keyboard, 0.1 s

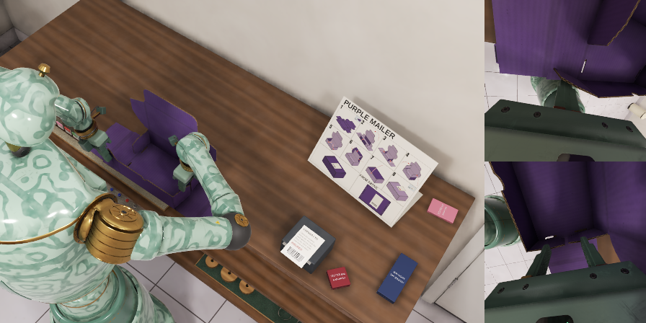R -138 1412 875, -12 99 11, 58 -2 81, 58. L -414 1450 984, 31 94 -15, 76 -34 -55, 0. Base. Camera 1493, 2 83 56, 100 -2 0

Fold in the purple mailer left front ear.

L> d16 w3 j1
